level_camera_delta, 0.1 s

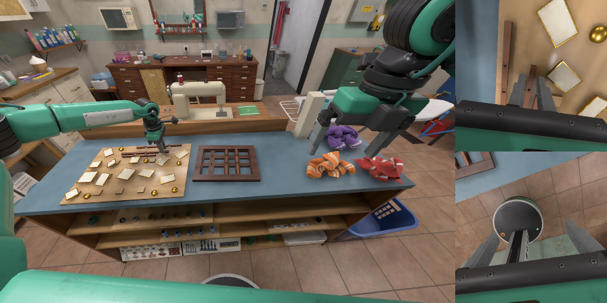R 239 216 233, 0 100 0, 100 0 -6, 110. L -312 495 540, 1 100 -1, 8 -1 -100, 18. Base. Camera 530, 0 69 72, 100 0 0

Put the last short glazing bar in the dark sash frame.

R500500500500500500500 L500508500500500500500 B500500500
